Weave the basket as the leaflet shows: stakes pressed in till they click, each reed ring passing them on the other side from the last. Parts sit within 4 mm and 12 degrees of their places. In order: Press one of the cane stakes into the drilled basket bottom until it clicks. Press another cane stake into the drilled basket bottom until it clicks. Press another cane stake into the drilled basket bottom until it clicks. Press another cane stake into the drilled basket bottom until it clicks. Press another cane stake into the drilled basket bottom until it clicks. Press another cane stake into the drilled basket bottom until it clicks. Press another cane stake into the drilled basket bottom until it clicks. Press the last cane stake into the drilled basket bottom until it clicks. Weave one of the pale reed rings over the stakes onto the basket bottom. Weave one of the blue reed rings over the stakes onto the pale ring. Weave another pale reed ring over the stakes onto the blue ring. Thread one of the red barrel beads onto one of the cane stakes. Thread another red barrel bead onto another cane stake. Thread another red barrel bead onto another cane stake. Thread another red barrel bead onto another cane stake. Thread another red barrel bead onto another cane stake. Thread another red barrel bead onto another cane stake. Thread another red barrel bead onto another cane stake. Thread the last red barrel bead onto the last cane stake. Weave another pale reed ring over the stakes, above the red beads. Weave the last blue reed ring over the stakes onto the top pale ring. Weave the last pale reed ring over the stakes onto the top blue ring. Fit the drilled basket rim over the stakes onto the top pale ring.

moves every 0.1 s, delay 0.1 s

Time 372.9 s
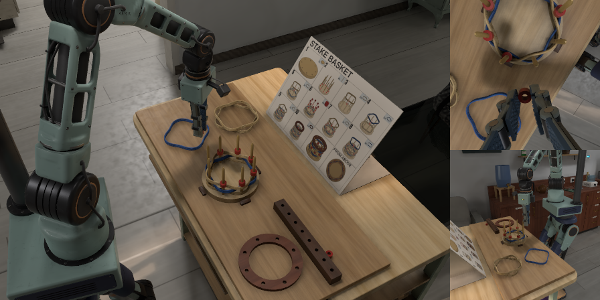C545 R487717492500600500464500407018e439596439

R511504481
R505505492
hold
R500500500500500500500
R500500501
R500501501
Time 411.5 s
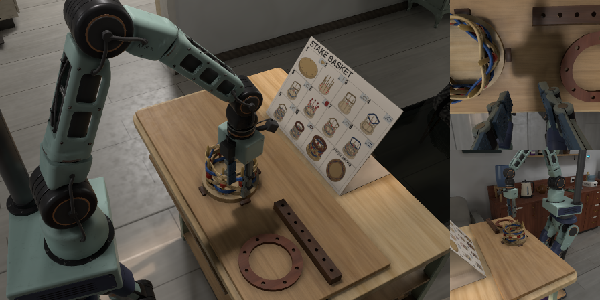C545 R512723443500600500566501425042e452592417

R514537464500494499500
R513535466500495500500
R512532468499495500500
R510524476499496499500
R506516485500497499500
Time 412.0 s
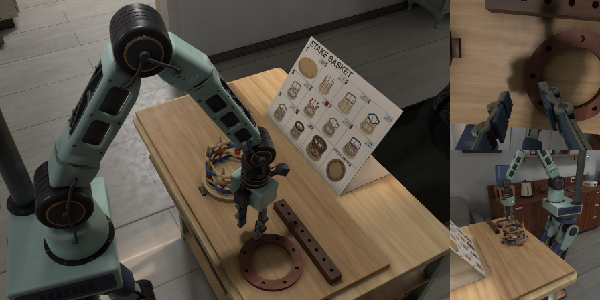C545 R519742425499600500574501432042e468599415

R502508493
hold
hold
R500499500
hold
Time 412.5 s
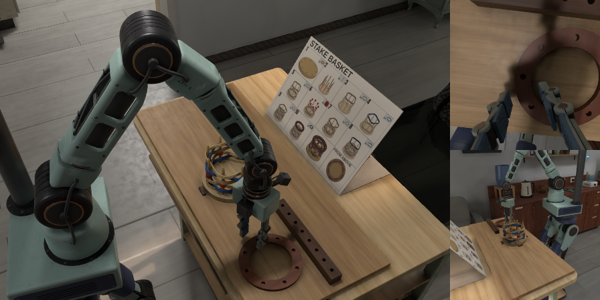C545 R520745422500600500575500434042e472601414

hold
R497507499
R495514498500499500500
R496517498
R499515499500499500500
R500509500
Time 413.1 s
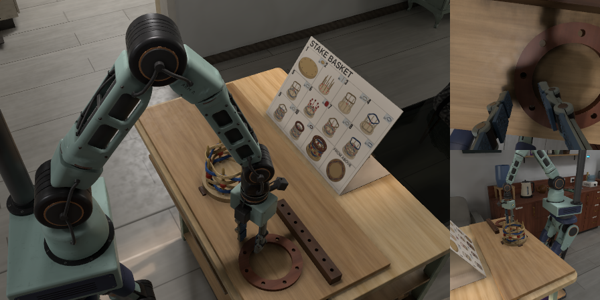C545 R519749422500600500576500434042e475603414

hold
hold
R500499500500500500460
R500500500500500500460
R500500500500500500460
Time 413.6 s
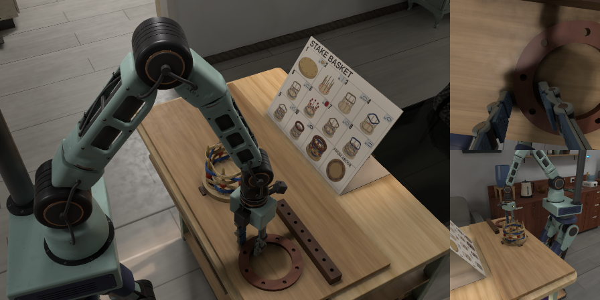C545 R518751422500600500576500435041e476604414

R500500500
hold
hold
hold
hold
R500492500
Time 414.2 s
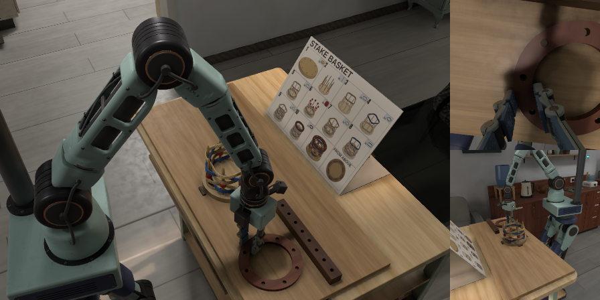C545 R519752422500600500576500435027e476604414

R500483501500499500500
R496470506499494500500
R492461514499489500500
R488460524500486500500
R484463530500485500500
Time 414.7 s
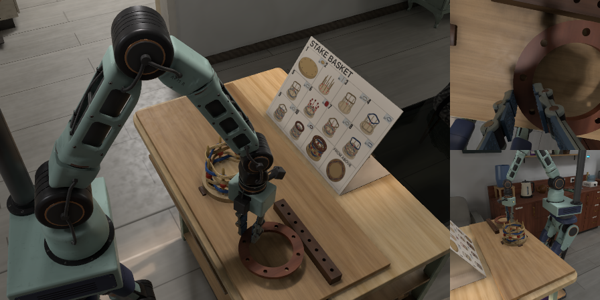C545 R517740425500600500581500441027e467598413

R483466533499485500500
R482466535500485500500
R482469536500485501500
R481474537500485501500
R480483541500485500500
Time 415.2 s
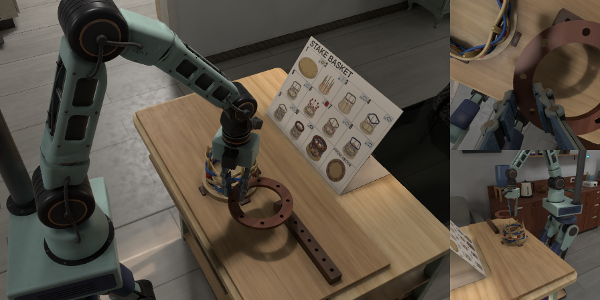C545 R508721443501600500594499466027e451591413

R478492545500485500500
R477499546500485500500
R478501546500485500500
R479502541501487500500
R483502534501489500500
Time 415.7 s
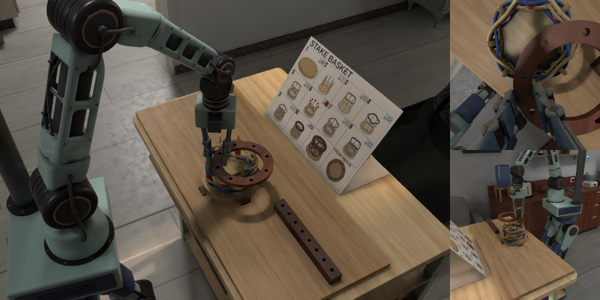C545 R497716467501600498600499494027e448591419

R487503524501492501500
R492504516501495501500
R497503507
R500501502500499500500
R500499500
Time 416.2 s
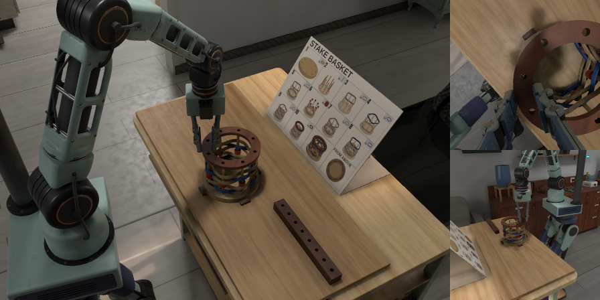C545 R491718478500600499600500508027e450593424

R500499500500500499500
hold
hold
R501503500500500501500
R501506501
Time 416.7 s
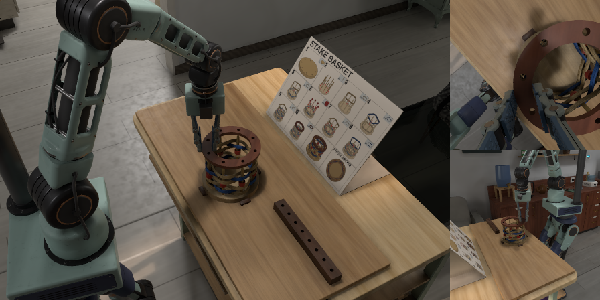C545 R491718479501600499600499508027e450593424

R500509502500501501500
R500510501
R500511500
R501511500
R501511501
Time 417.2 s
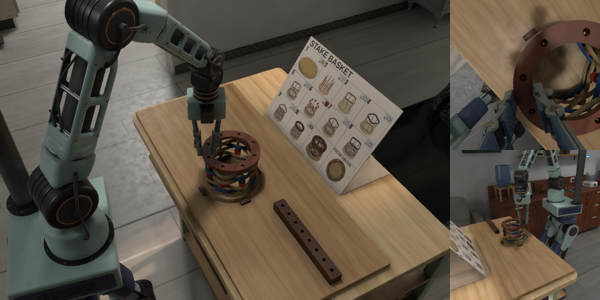C545 R491723479499600499600501507027e453594426

R501510501
hold
hold
hold
R501501501500500500511
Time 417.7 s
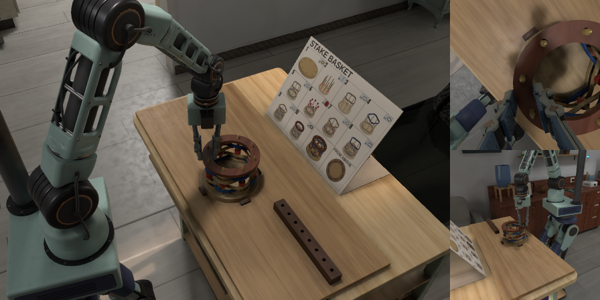C545 R491726479499600499600501507027e454595427

hold
hold
hold
hold
hold
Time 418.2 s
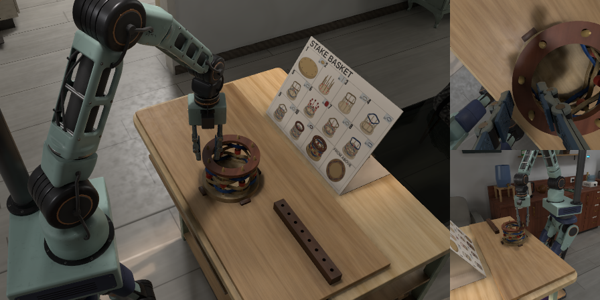C545 R491727479499600499600501508038e454596427

R499492500
R499479500
R497465497
R493455491
R486452484500500500540
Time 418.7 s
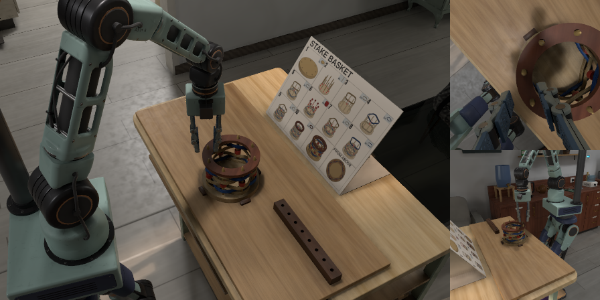C545 R490716478499600499600501508038e450593424

R480457478499500500540
R479467478499500501540
R484477483499500501540
R490488489499500501540
R496496496499500501540
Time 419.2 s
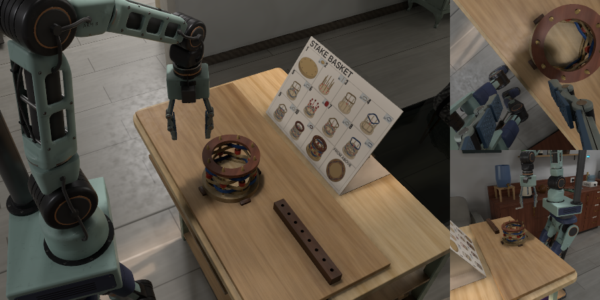C545 R481697469500600500600500507079e432586409

R500499499500500500540
R501500500500500500538
R500500500
hold
hold
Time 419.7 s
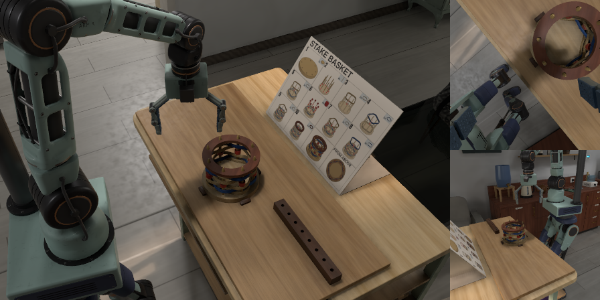C545 R481696468499600499600501507138e430586408

hold
hold
hold
hold
hold
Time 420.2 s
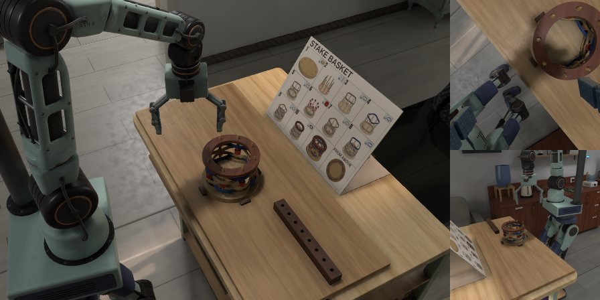C545 R481696468499600499600501507138e431586408

hold
hold
hold
hold
hold
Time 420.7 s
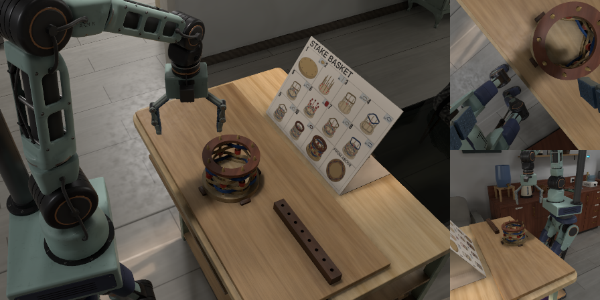C545 R481696468499600499600501507138e431586408

done
